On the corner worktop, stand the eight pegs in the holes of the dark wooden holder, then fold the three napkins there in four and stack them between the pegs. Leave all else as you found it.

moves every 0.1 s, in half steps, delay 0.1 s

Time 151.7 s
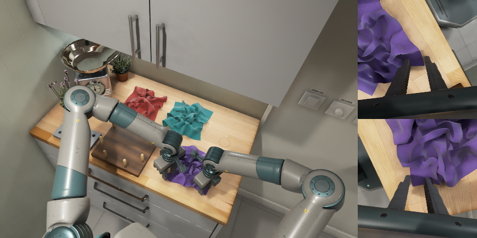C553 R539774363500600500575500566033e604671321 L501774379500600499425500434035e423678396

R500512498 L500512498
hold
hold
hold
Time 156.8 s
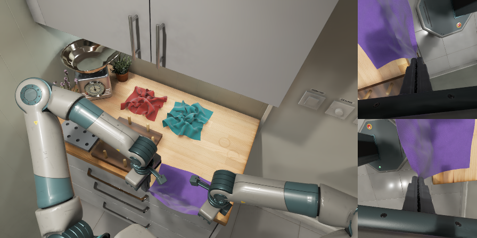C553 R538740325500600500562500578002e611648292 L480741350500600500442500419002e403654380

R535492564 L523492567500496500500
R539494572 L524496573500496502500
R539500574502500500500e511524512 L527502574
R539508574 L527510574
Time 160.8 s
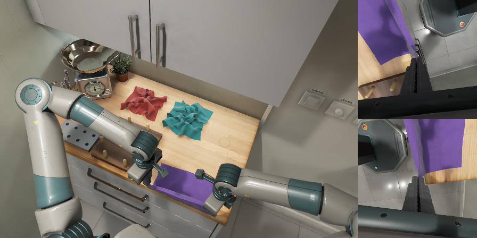C553 R541741331500600501563499577002e614651293 L480741355500600501444501417002e402655381

R500498498
hold
hold
hold
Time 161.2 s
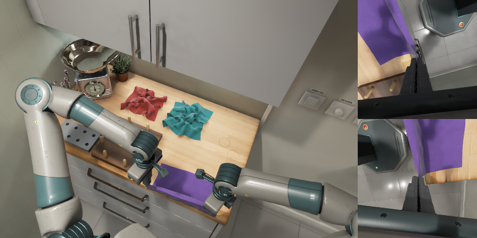C553 R541741331500600500563500578002e614651293 L480741355500600500444500417002e402655381

hold
R507506513 L507506513
R514514530 L514514528
R519524543 L519524543
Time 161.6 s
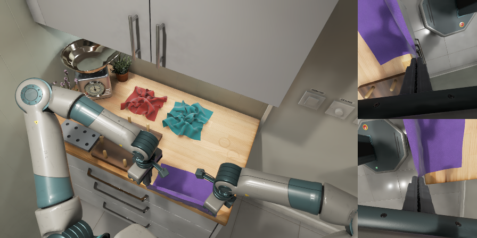C553 R542742332500600500563500577002e614651293 L481742356500600500444500417002e402655381

R522530551 L522530551
R521536547 L520536549
R521540545 L519540545
R518542539e503530526 L518542541
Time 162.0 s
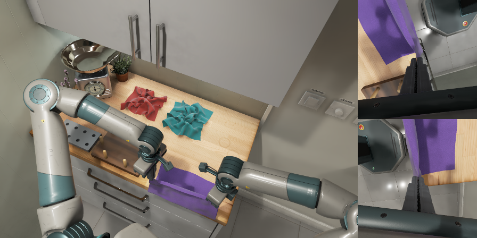C553 R545747340500600500563500578002e615656297 L484747364500600500444500417002e404660385

R518544541e501530526 L518544541e518528519
R518544539 L518544539
R518544541 L518544539
R518544539 L518544539
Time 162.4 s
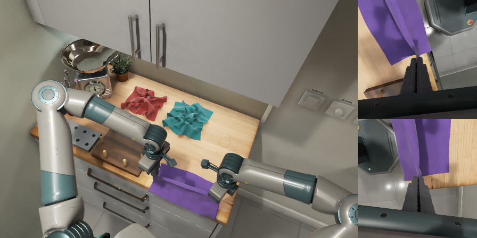C553 R548754346500600500563500577002e615660301 L487754371500600500444500417002e407664388

R518544541 L518544541
R518544539 L518544541
R520544539 L518544539
R520546539 L518544539
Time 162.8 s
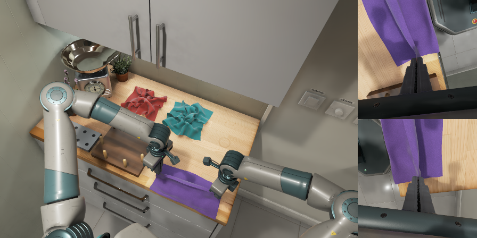C553 R551761353500600500563500577002e616666305 L490761377500600500444500417002e409669391

R518544539 L518544539
R518542537e497530525 L516542538e521526514
R515536534 L515536534
R511526522 L509524523
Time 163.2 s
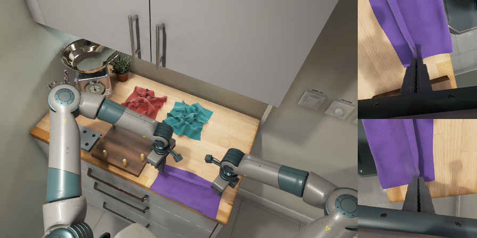C553 R554768359500600500563500578002e616671308 L493768384500600500444500417002e412674393

hold
hold
L500500498
hold
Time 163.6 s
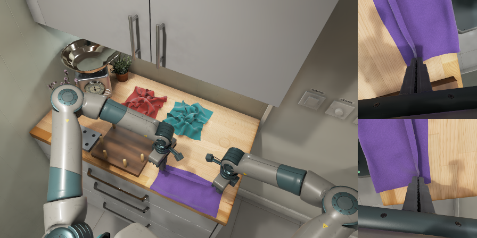C553 R555771362500600500563500578002e616673310 L494771386500600500444500417002e414676394

hold
hold
R503502506491500504500 L503502506491500504500
R504504511483498507500 L506504511481500508500
R508508519476498511500 L509508517474500511500
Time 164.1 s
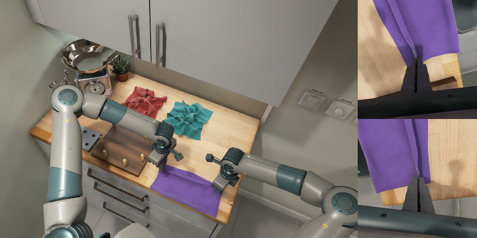C553 R555771362500600499563501578002e616673310 L494771386500600500444500417002e414676394

R509510523472498514500 L510510518472500512500
R508510521470500514500 L510510518472500512500
R508508519472500512500 L507506517474500511500
R504504511481500508500 L504504511479500508500
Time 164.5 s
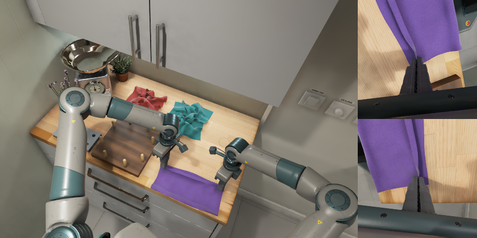C553 R557773365493599485562516577002e615680314 L496773390494599485445484418002e418681397

hold
hold
hold
R500498498500500500500
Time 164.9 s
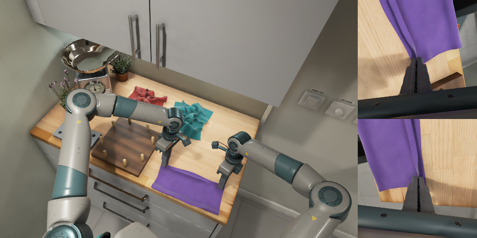C553 R557773367490597477561525575002e614683317 L496773391490597476446474420002e421684398

hold
hold
hold
R500498498500500500516 L500498498500500500516
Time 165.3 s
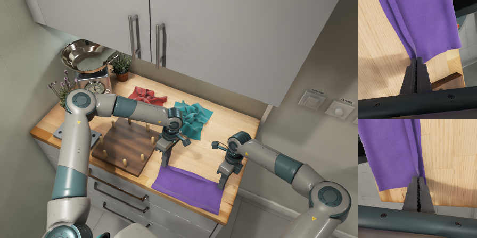C553 R557773367490597476561525575002e614683318 L496773391490597476445475420002e421684398

hold
hold
hold
hold
hold
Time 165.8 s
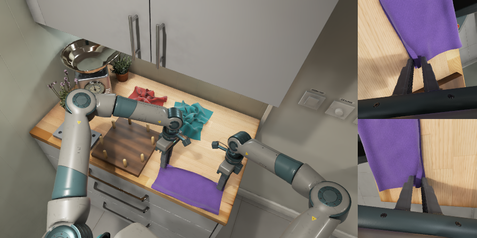C553 R557773367490597476561525575018e614683318 L496773391490597476446474420018e421684398

R503496506 L503496506
R507492515 L507492513
R510488520 L508488521502500502500
R510482520504498499504 L510482520504498499504
R510474518511494496500 L510474518511496496500
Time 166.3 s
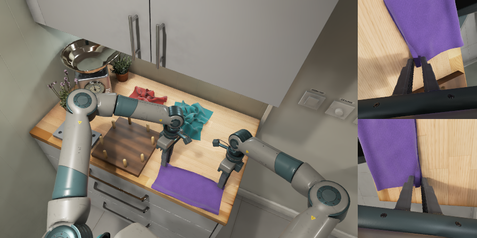C553 R558772370489597476561525575018e613683318 L497772394490597476446474420021e422684398

R507466515519490492505 L509466515519492492505
R507456513526486489500e502454477 L507456513527490491500e480454483
R504450511532484488503 L504450511532490488503
R504452509531486490500 L504450511530490488500
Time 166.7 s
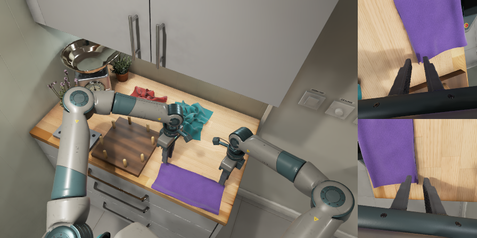C553 R560767372494599486558515580030e613679316 L499767396494599486448485416030e421680397

R504458507527488491500 L504456507526490489500
R503472506517492495500 L503472506517494493500
hold
R500494500
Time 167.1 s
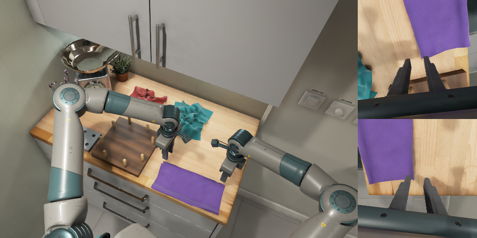C553 R560761374500600499553501585030e614672312 L499761398500600499452499412030e417673394

hold
hold
L499496496
hold
R499498496 L500498498500498500500
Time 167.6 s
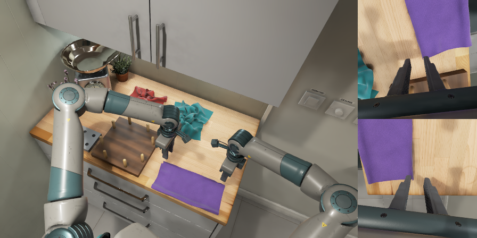C553 R560761374500600500552500585030e614672311 L499761398500600500452500412030e416673393

R498498490500492500500 L504498497500492502500
R498498482500484500500 L509498496500482502500
R498496470500474500500 L517496495500470500500
R496496460500466500500 L523496493502462500500
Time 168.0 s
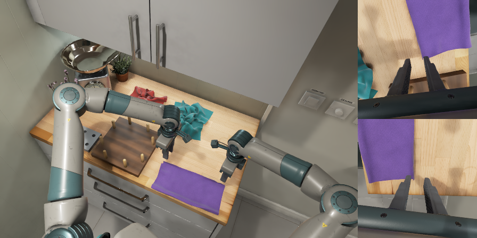C553 R560761373500600500550500587030e615672311 L500761398500600500455500411030e417672393

R495494452500458500500 L527496493502456500500
R494494448500454500500 L527496491502454500500e536484497
R494494448500454500500 L529496490500452500500e538484497
R495494446500454500500 L529494490500452500500
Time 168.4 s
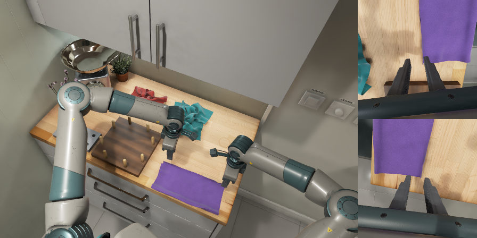C553 R560760367500600500531500595030e618672307 L504760397500600500476500403030e421670393

R494494446500454500500e516500478 L529494492500452500500
R494494446500452500503e514500479 L529494492500452500500
R494494446500452500500 L527496493500452500500
R494494446498452500500 L527496491502452500503
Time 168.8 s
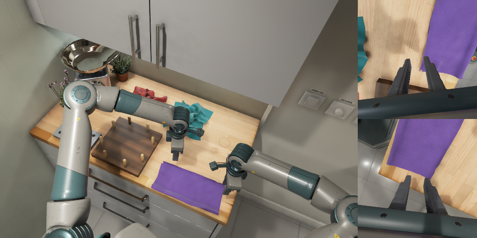C553 R559760359500600501506499600030e621672303 L508760396500600500502500400030e427668392

R494494448498454500500 L529496492502452500500
R494496448498454500500 L529494492502452500500
R490500451500454500500 L529496492500452500500
R487502456500452500500 L527496491500452500500
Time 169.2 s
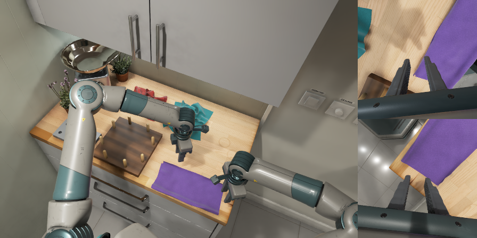C553 R558759351500600500480500598033e623673299 L513759395499600500528500404033e432665391

R487506466500454498500e504506497 L527496491500452500500e535486491
R487506474500454498500 L527496491502452500500e535484489
R486508482502454498500 L526496489502454498500e537484489
R487506486504454497500 L526496489502454498500
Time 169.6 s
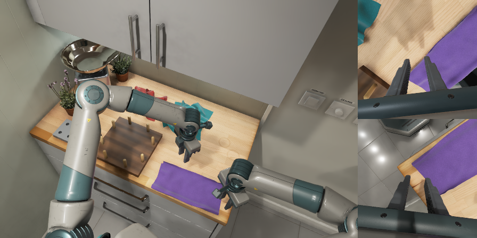C553 R556760345501600500456500590033e625674298 L517759394499600500552500415033e437663390

R488508490504454497500 L526498489500452500500
R488508492504454497500 L528498486500452500500
R489510494504454497500 L539498480498454500500
R489510494503454495500 L553498471498460500500
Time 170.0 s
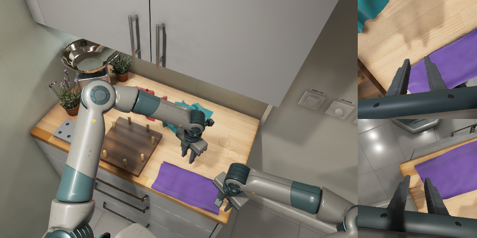C553 R555761343502600502435499576033e625675299 L522759392499600500573500431033e443661388

R487512494503454495500 L571500457496464503500
R487512496503452495500e494508513 L585502447494466503500
R485512497504452497500e496510511 L595504434494468503500
R485512499504454497500e498510511 L596506430494470503500
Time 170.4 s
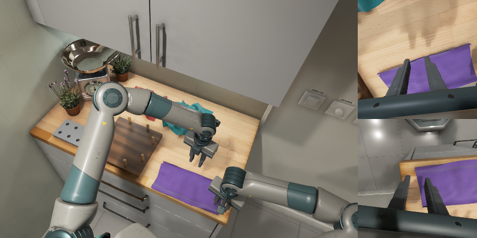C553 R553763342503600505418500557033e624677301 L532759387498600498586500448033e454660385

R485512499504460497500e498514513 L596508428494470503500
R487510498504466497500e498510511 L590512429492472502500
L577518434494478501500
R494502499502488500500 L564522441496484501500
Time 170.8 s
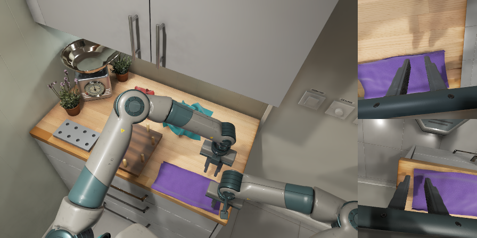C553 R551765342503600507407500536033e623678303 L547760376496600494593501463033e470661380

L549526448
L536526456
L522520469
L509510484500500498500
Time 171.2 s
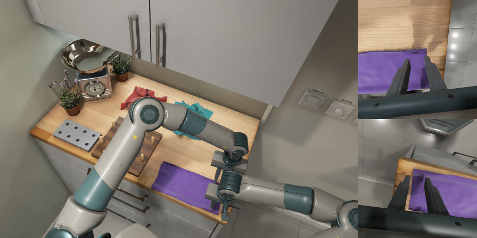C553 R551766342503600508405500531033e623678303 L557765367496600492595501470033e480664376

hold
hold
hold
hold
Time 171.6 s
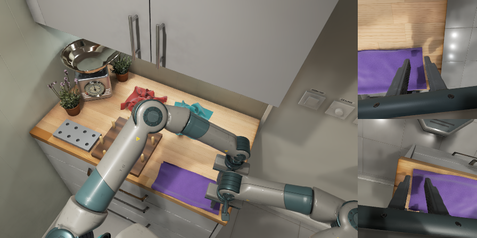C553 R551766342503600508405500531033e623678303 L558766365497600492595501470033e482665376

hold
R496498499 L496498501
hold
hold
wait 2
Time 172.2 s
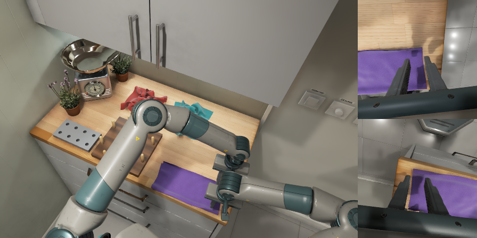C553 R551766342503600508405500531033e623678303 L558766366497600492595501470033e482665376

R498516498500498502500 L497516496500500502500
R498532498503498504500 L499532496501500504500
R500542498503498506500 L499542496
R500540498 L500538498503502504500e524520495
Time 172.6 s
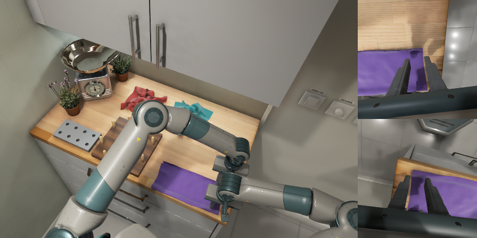C553 R550769342502600509405499530033e624680303 L558769365496600492595502470033e483666376

R500532498 L498530498
R498524498500500502500 L497522496
R496518499 L498516498500500500500
R496516499 L496514499
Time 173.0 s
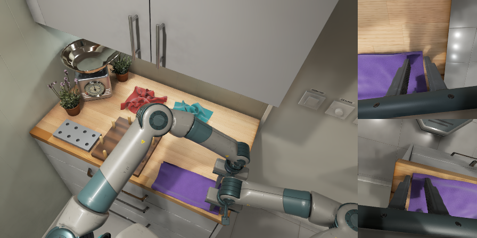C553 R551774342500600509405497530033e626685303 L558774365494600493595503469033e486668375

L496510501
R498506498
hold
L498500498
hold
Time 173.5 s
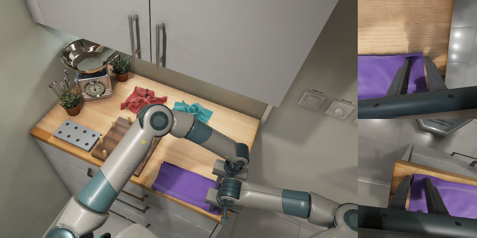C553 R551776342499600510405497530033e626686304 L558776365494600493595503469033e486670376

hold
R498502498500500500495 L498500498500500500495
hold
hold
hold
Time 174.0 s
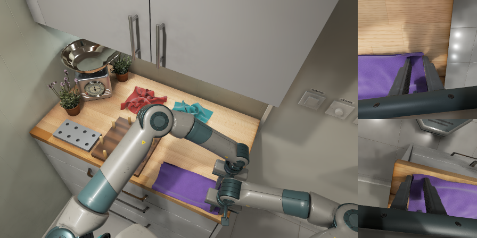C553 R551776342499600509405497530028e626686304 L558776365494600493595504469028e486670375

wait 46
R498502498500500500492 L498500498500500500493
hold
hold
hold
R498502498500500498494 L498500500500500498494
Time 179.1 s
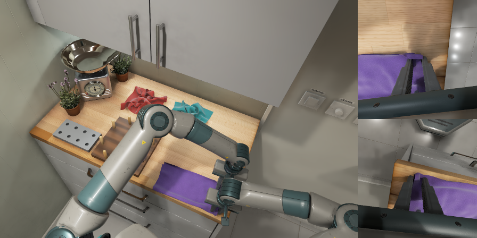C553 R551776342499600510405496530021e626686304 L558776365494600493595504469021e486670375

hold
hold
L498500498500500500500
R500502498500500500494 L498500498500500500494
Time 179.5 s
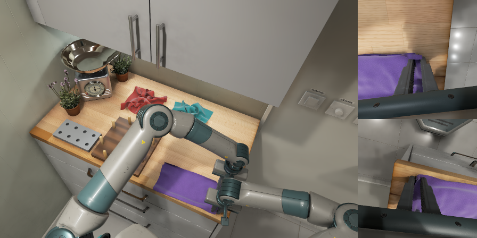C553 R551776343500600510405497530015e626686304 L558776365494600493595503469015e486670376

hold
hold
hold
R498502498500500500495 L498500500500500500495
